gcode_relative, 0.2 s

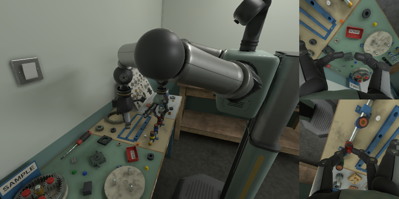R 421 78 88, -5 13 -99, 76 65 4, 10, tips 0 -14 146, 23 99 133, 0 13 147, -23 99 132. L 468 360 172, -1 1 -100, -74 67 1, 23, tips 0 22 129, 23 -103 129, 0 -20 131, -23 -101 131. Base. Camera 120 790 553, 43 -80 -42, -88 -48 3

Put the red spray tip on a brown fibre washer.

T1 G91 G1 X0.0 Y0.0 Z0.0 A0.0 B0.0 C0.0 S11.2
T2 G91 G1 X0.0 Y0.0 Z0.0 A0.0 B0.0 C0.0 S23.5
